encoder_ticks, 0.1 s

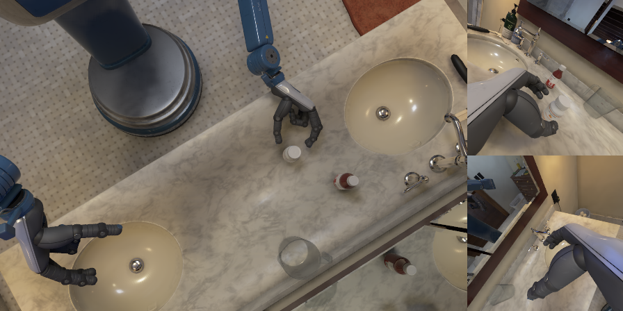R joints 50 47 -38 127 38 -98 142, 746 -223 434, 58 57 -58, 38 -82 -42, 125, tips 22 -7 177, 34 138 179, 9 140 178, -14 57 93, -30 56 85. L joints -5 37 -17 103 -22 -29 136, 743 360 65, 74 -53 -42, -58 -81 0, 77, tips 21 -18 177, 34 -116 178, 9 -116 178, -14 -57 93, -30 -56 84. Torso joints 543. Camera 780 104 1247, -8 5 -100, 52 85 0
2617,2586,1616,3494,2481,931,3667,125,22,-7,177,34,138,179,9,140,178,-14,57,93,-30,56,85,1994,2473,1856,3215,1795,1722,3594,77,21,-18,177,34,-116,178,9,-116,178,-14,-57,93,-30,-56,84,543

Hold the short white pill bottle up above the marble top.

2616,2586,1616,3496,2482,931,3667,108,22,2,176,34,128,178,9,129,178,-14,57,93,-30,56,85,2027,2447,1834,3179,1777,1723,3595,69,21,-28,176,34,-111,177,9,-111,177,-14,-57,91,-30,-56,82,543
